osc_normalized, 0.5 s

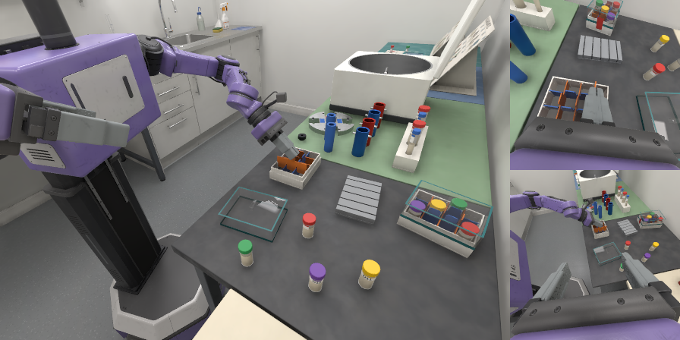R 350 -246 337, 36 74 -57, 91 -40 6, 94. L 566 106 86, 72 -23 -65, -30 -95 1, 1. Camera 643 -482 482, -25 76 -61, 96 26 -6

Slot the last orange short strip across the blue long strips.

[0.000, 0.000, 0.000, 0.000, 0.000, 0.000, -1.00, 0.003, -0.001, -0.078, 0.000, 0.000, 0.000, 1.00]
